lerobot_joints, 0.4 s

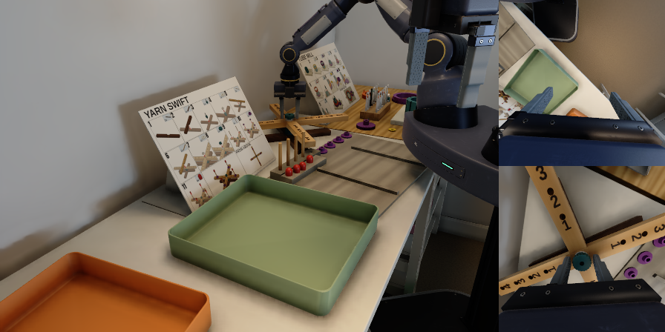R joints 58 41 20 85 -39 48 -94, 398 -545 92, 0 -1 -100, -97 26 0, 43. L joints 3 8 0 87 -20 84 -1, 419 324 405, 0 0 -100, 0 100 0, 110. Torso joints 595. Base. Camera 749 803 540, -13 -90 -42, -99 16 -3
{"right_j1.pos": 57.7, "right_j2.pos": 40.5, "right_j3.pos": 20.3, "right_j4.pos": 84.7, "right_j5.pos": -38.6, "right_j6.pos": 48.3, "right_j7.pos": -94.2, "right_grip.pos": 39, "left_j1.pos": 3.2, "left_j2.pos": 8.0, "left_j3.pos": 0.2, "left_j4.pos": 87.0, "left_j5.pos": -20.1, "left_j6.pos": 84.3, "left_j7.pos": -1.1, "left_grip.pos": 100, "t1.pos": 594.7, "forward.pos": 0.0, "left.pos": 0.0, "turn_left.pos": 0.0}

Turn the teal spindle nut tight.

{"right_j1.pos": 57.6, "right_j2.pos": 40.5, "right_j3.pos": 20.2, "right_j4.pos": 84.9, "right_j5.pos": -38.8, "right_j6.pos": 48.0, "right_j7.pos": -94.6, "right_grip.pos": 21, "left_j1.pos": 3.2, "left_j2.pos": 8.0, "left_j3.pos": 0.2, "left_j4.pos": 87.0, "left_j5.pos": -20.1, "left_j6.pos": 84.3, "left_j7.pos": -1.1, "left_grip.pos": 100, "t1.pos": 594.7, "forward.pos": -0.2, "left.pos": -0.2, "turn_left.pos": 0.0}
